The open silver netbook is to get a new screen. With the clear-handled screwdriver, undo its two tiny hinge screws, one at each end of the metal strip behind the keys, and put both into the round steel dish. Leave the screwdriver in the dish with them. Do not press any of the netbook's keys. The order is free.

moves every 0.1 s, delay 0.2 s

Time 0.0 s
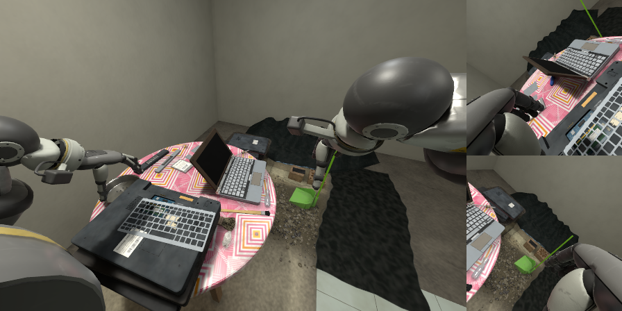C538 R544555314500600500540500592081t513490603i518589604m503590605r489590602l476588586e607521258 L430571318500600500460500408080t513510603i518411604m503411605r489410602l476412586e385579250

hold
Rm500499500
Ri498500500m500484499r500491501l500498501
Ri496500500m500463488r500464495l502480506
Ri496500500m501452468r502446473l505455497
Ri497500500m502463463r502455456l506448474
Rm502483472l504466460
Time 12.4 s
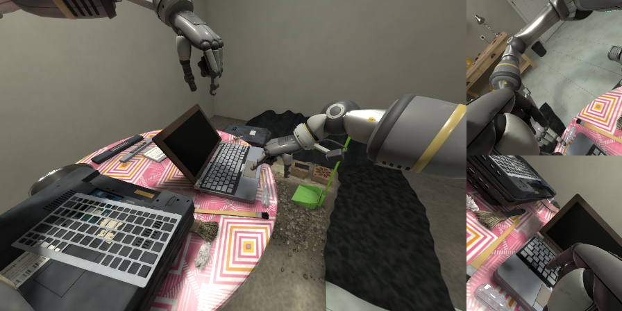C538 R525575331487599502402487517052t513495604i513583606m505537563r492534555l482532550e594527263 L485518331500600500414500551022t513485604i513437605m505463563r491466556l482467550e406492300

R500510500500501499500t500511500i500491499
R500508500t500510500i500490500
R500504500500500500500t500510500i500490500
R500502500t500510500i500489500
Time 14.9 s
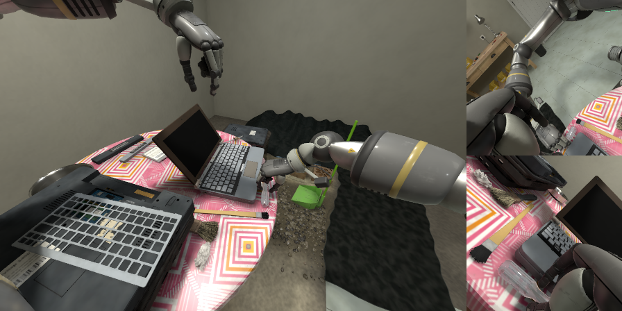C538 R524590331486599503402486516012t513522605i513555605m505537563r492534555l483533550e593536264 L485518331500600500414500551022t513485604i513437605m505463563r491466556l482467550e406492300

Rt500504499i500499500
Rt500506500i500496500
hold
Rt500504500i500496500
Rt500499500i501495500
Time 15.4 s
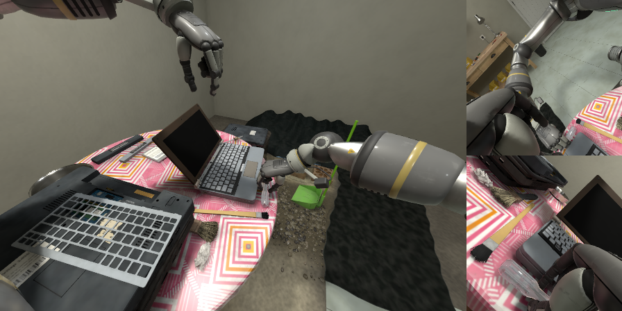C538 R524591331487599502402487516006t513526605i513552605m505537563r492534555l483533550e593536264 L485518331500600500414500551022t513485604i513437605m505463563r491466556l482467550e406492300

Rt500503499i500498499
Rt501508498i501494498m500500498r500500499l500500499
Rt501513496i501491496m500500497r500500497l500500498
Rt501514496i502489496
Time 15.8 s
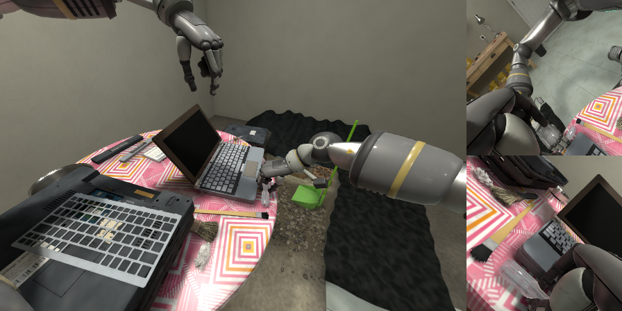C538 R524591331487599502402487516005t513526605i513550605m505537563r492534555l482533550e593536264 L485518331500600500414500551022t513485604i513437605m505463563r491466556l482467550e406492300

Rm500500497l500500498
Rt501512496m500500497r500500498l500500498
Rr500500498
Rm500500497r500500498l501500498
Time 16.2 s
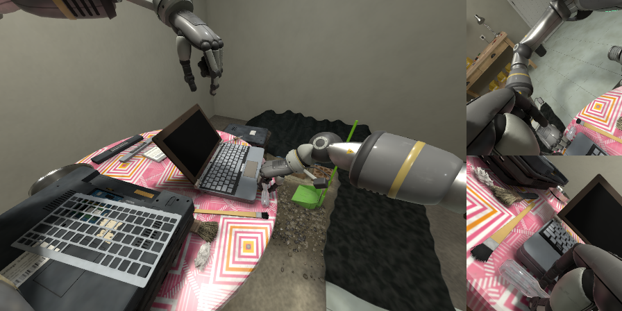C538 R524591331487599502402487516003t513528604i513550605m505537558r492534552l482533547e593536264 L485518331500600500414500551022t513485604i513437605m505463563r491466556l482467550e406492300

R500492500
R499472500m500500497r500500498l500501498
R497460499499501502500
R495466498497504504500
R496478499496507507500m500501498r500501498l500500498
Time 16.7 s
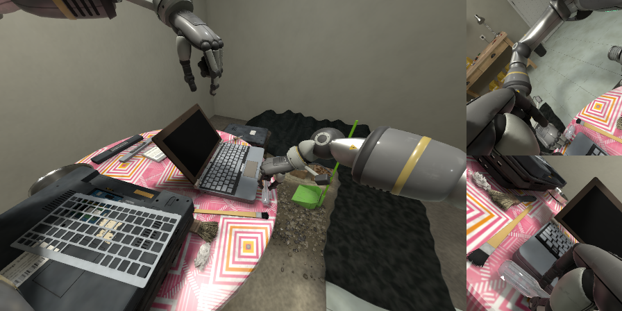C538 R524583331487599502402487517003t513528604i513550605m506537555r492534550l482534545e594530263 L485518331500600500414500551022t513485604i513437605m505463563r491466556l482467550e406492300

R498487500495509510500
R499493499493510512500
R499494499493510513500
R499494500494510512500r499501499l500501500
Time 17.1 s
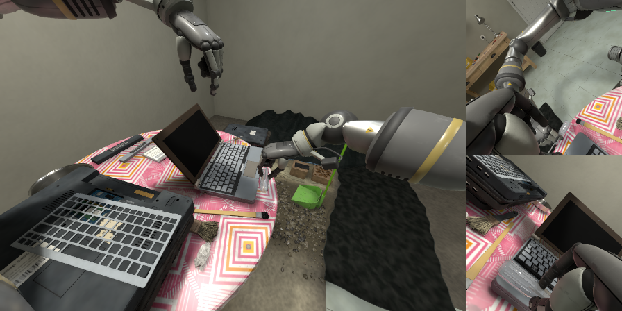C538 R522574330475597498407477529004t513528604i513550605m506538553r492535548l482534543e597531261 L485518331500600500414500551022t513485604i513437605m505463563r491466556l482467550e406492300

R499494500494511512500
R498494499493511512500
R498494499493510512500
R498494499493510512500
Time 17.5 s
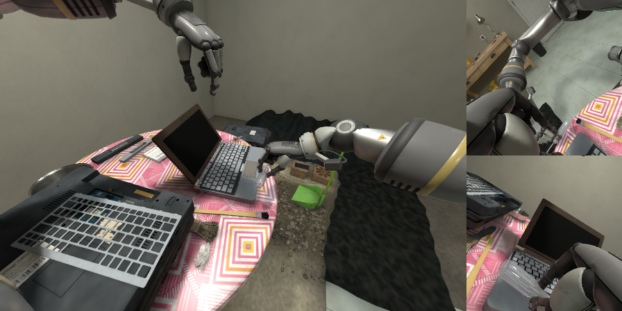C538 R521571330457590493419464546004t513528604i513550605m506538553r491535547l482535543e600535257 L485518331500600500414500551022t513485604i513437605m505463563r491466556l482467550e406492300

R499494499494511512500
R498494498494511512500
R498494498493511512500
R498494499493510512500
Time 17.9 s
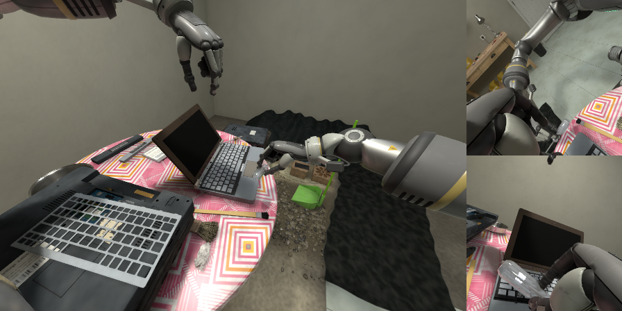C538 R519568329440580493435456562004t513528604i513550605m506538553r491536547l482535543e603539253 L485518331500600500414500551022t513485604i513437605m505463563r491466556l482467550e406492300

R498494499494510513500
R497493498494511512500
R497494498493511512500t502512496r500501500
R497493498493510512500
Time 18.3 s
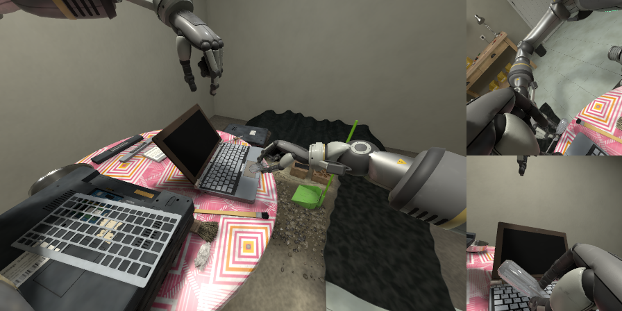C538 R518565328425566496455453576004t513528604i513550605m506538553r491536547l482535543e606542249 L485518331500600500414500551022t513485604i513437605m505463563r491466556l482467550e406492300

R497494498494510512500
R497494498494511512500
R496493498493511512500
R496493497493510512500
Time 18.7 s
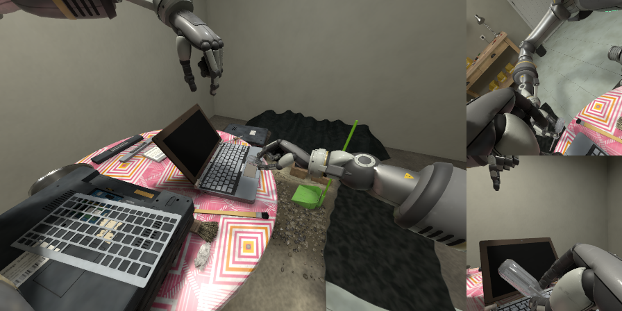C538 R516561328414552503476455586004t513528604i513550605m506538553r491536547l482535543e608545246 L485518331500600500414500551022t513485604i513437605m505463563r491466556l482467550e406492300

R497494497494510512500
R497494498494511512500
R496493498493511512500e499513495
R495492498494510512500e497518495
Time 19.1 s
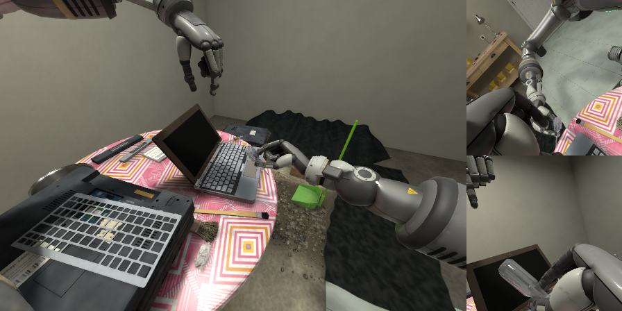C538 R514558327408536513499462593004t513528604i513550605m506538553r491536547l482535543e608548243 L485518331500600500414500551022t513485604i513437605m505463563r491466556l482467550e406492300

R495494497494510512500e495521495
R496493497493511512500e493523495
R496493497493511512500
R495493498494510512500
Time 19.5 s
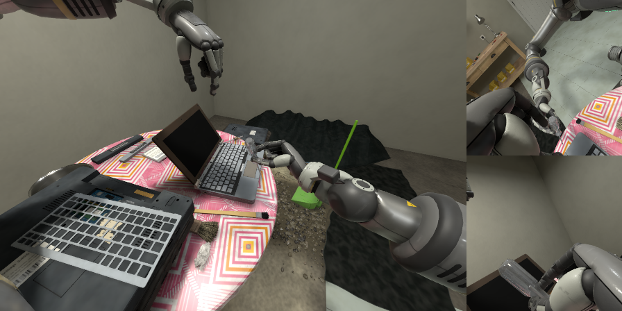C538 R512554326406521526520474594004t513528604i513550605m506538553r491536547l482535543e607556241 L485518331500600500414500551022t513485604i513437605m505463563r491466556l482467550e406492300

R495493498494510512500e486527498
R495493497494511512500e484529499
R495493497493511512500e480530499
R496494498494509510500e481526500
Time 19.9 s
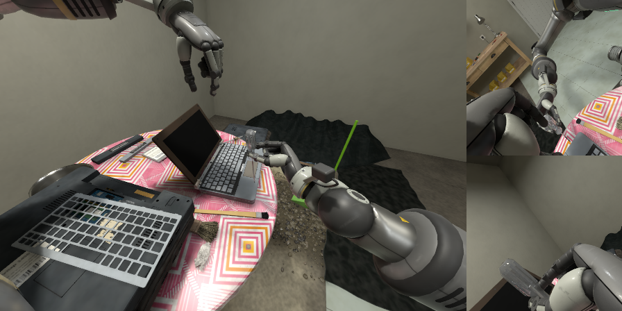C538 R511551326408507539538489592004t513528604i513550605m506538553r491536547l482535543e601568240 L485518331500600500414500551022t513485604i513437605m505463563r491466556l482467550e406492300

R498497499497505506500
R499500500500501502500
Rt503511496
hold
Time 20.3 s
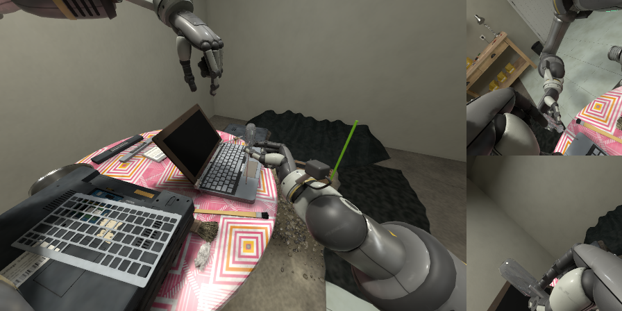C538 R510548325413499549549501587004t513528604i513550605m506538553r491536547l482535543e596575240 L485518331500600500414500551022t513485604i513437605m505463563r491466556l482467550e406492300

R500500500 L507501499498499501500
L523503497492496504500
Rt500511497 L537505495487494506500
L540506494485493507500e536501520
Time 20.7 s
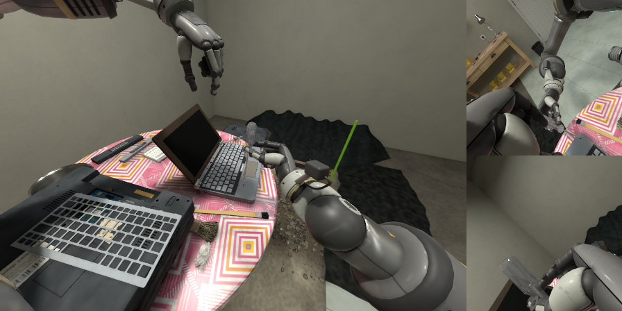C538 R509548325412499548548500588004t515528604i513550605m506538553r491536547l482535543e596575240 L487518330499600497413500550022t513485604i513437605m505463563r491466556l482467550e410490302

L536508494486493507500e531511520
L532514495489495505500e527514518
L526521495492497504500e519521516
L513529497e506524512
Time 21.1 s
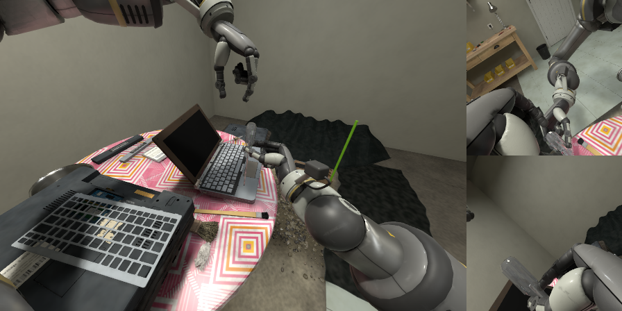C538 R509549325412499548548500588004t514528604i513550605m506538553r491536547l482535543e596575239 L503521327490596475409501541022t513485604i513437605m505463563r491466556l482467550e425493310

L503533500499499500500e496522507
L499526501
L500518500
L500508500
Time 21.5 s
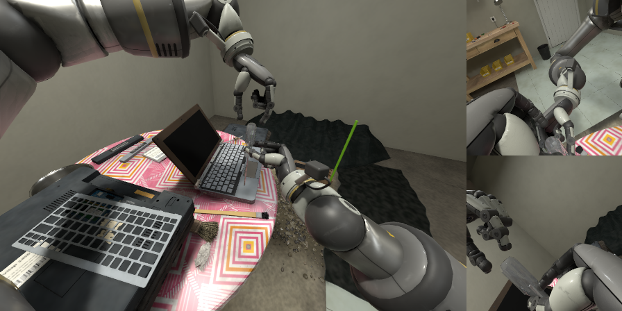C538 R510549325412499548548500588004t514528604i513550605m506538553r491536547l482535543e596575239 L509534326488595470408501538022t513485604i513437605m505463563r491466556l482467550e426502314

hold
L500500500
hold
Lt500497500i500502500
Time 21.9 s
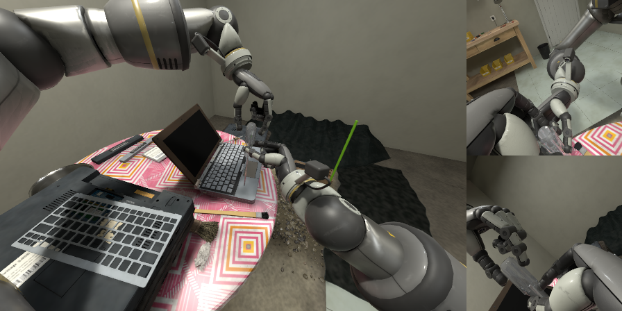C538 R509549325412499548548500588004t514528604i513550605m506538553r491536547l482535543e596575239 L509537326488595470408501538022t513485604i513437605m505463563r491466556l482467550e425503314

Lt500495500i500504500
hold
Lt500496500i500503500
Lt500497500i500503500
Lt500497500i500503500
